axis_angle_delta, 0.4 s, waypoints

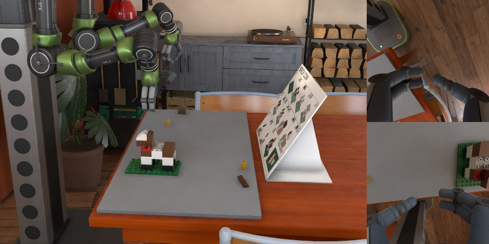R 380 -213 149, 1 -2 -100, -3 -100 2, 39, tips 0 -29 130, 12 27 131, -12 27 130. L 389 398 180, 0 -1 -100, 51 86 -1, 16, tips 0 17 129, 12 -16 131, -12 -16 131. Base. Camera 602 -1667 610, -8 94 -33, 100 8 0

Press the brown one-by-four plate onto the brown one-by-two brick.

right position: 0.0 -0.1 -1.4; rotation: -0.97 0.23 -0.10 0.1; gripper: 3.8; thumb: 0.0 0.1 -0.1; index: 0.0 0.0 0.0; middle: 0.0 0.0 0.0
left position: 0.0 -0.1 -1.3; gripper: 1.6; thumb: 0.0 0.0 0.0; index: 0.0 0.0 0.0; middle: 0.0 0.1 0.0
base: 0.0 -0.1 0.0
